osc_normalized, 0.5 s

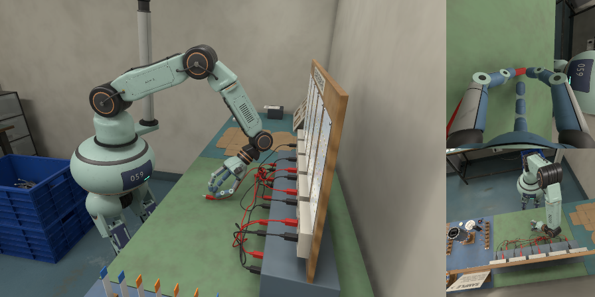R 382 93 37, -39 -62 -68, -91 16 37, 22, tips 0 -19 146, 16 9 146, -17 10 146. Base. Camera 860 -543 556, -52 75 -40, 82 57 -1

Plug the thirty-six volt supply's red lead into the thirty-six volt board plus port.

[0.008, -0.028, 0.041, 0.007, 0.010, -0.333, 0.69, 0.000, 0.000, 0.000, 0.000, 0.000, 0.000, 0.000, 0.000, 0.000, 0.000, 0.000, 0.000]
